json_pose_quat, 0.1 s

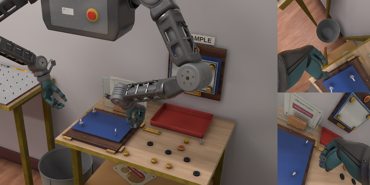R 76 -155 90, 0 0 -100, 96 -28 0, 10, tips 15 33 124, 25 56 126, 6 58 125, -10 40 59. L 90 239 94, -1 -86 -50, 1 -50 86, 30, tips 15 -24 125, 24 -69 125, 6 -70 126, -10 -40 66. Base. Camera -1231 -764 1025, 80 36 -47, 42 -91 1
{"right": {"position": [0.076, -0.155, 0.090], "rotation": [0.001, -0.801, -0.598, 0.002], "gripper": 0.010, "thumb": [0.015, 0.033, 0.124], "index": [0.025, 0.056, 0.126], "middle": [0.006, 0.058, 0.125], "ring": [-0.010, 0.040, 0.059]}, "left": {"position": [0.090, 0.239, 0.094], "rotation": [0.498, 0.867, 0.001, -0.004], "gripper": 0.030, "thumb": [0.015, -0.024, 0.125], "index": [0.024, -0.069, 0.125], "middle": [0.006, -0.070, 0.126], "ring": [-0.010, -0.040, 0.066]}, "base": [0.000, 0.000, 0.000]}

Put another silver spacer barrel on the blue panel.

{"right": {"position": [0.052, -0.120, 0.107], "rotation": [0.001, -0.747, -0.665, 0.002], "gripper": 0.000, "thumb": [0.016, 0.042, 0.122], "index": [0.023, 0.051, 0.124], "middle": [0.006, 0.055, 0.124], "ring": [-0.010, 0.041, 0.058]}, "left": {"position": [0.090, 0.240, 0.094], "index": [0.024, -0.069, 0.126]}}
